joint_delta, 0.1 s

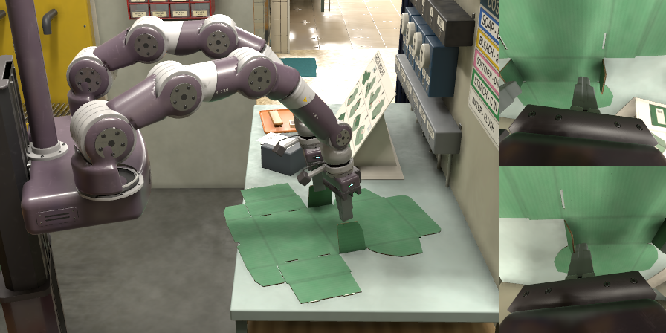R joints -12 68 8 62 -2 32 5, 605 -79 84, 17 1 -99, -16 99 -1, 0. L joints -14 62 16 61 -2 32 5, 588 62 93, 16 -2 -99, 19 98 1, 0. Torso joints 855. Base. Camera 47 -1373 909, 22 87 -44, 97 -26 -3

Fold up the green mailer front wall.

R502485495507513524392501 L493428538583510464399500 B500500500
